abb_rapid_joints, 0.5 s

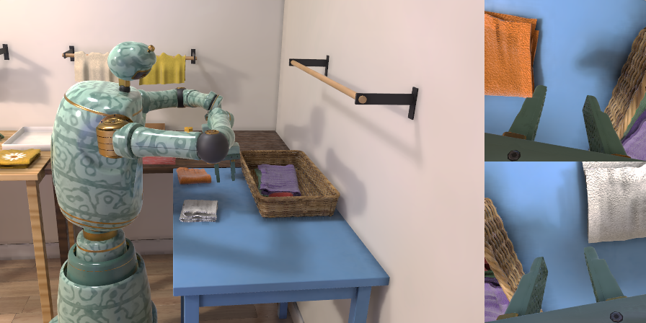R joints 106 33 -90 118 122 -108 32, 454 -102 124, 11 1 -99, -99 5 -11, 42. L joints 97 50 -80 122 122 -116 20, 461 201 121, 12 0 -99, 99 1 12, 41. Torso joints 235. Base. Camera 246 -1609 715, 16 93 -33, 99 -16 4
T_ROB_R: MoveAbsJ [106.1,33.0,-90.3,117.7,121.8,-108.4,32.1], vmax, fine, tool0;
T_ROB_R: g_MoveTo 41.8;
T_ROB_L: MoveAbsJ [96.9,50.4,-80.1,122.4,122.2,-115.9,20.3], vmax, fine, tool0;
T_ROB_L: g_MoveTo 41.4;
Set_torso [234.6];
Set_base [0.0,0.0,0.0];

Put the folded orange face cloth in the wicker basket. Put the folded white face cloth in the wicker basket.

T_ROB_R: MoveAbsJ [105.3,40.3,-91.6,128.8,120.1,-107.6,33.7], vmax, fine, tool0;
T_ROB_L: MoveAbsJ [97.1,53.9,-82.6,132.4,121.3,-114.5,29.7], vmax, fine, tool0;
Set_base [0.0,0.2,0.0];
